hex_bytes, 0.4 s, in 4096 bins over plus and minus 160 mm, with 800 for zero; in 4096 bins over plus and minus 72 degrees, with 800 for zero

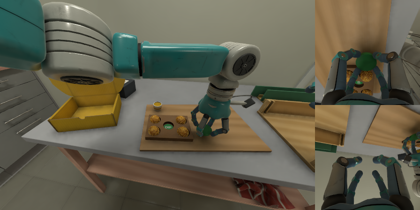R 398 131 222, -24 64 73, -81 -54 21, 38, tips 0 -26 123, 25 0 123, 0 26 123, -26 0 123. L 160 268 240, 0 100 0, 67 0 -74, 44, tips 0 25 123, 29 0 122, 0 -32 122, -28 0 123. Base. Head 17 35. Camera 320, 0 58 81, 100 0 0

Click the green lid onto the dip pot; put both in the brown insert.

800800800800800800B268008008008008008008008008008008008007D046F6DD802805919C48800800800800800800800800800800800800800800800800800
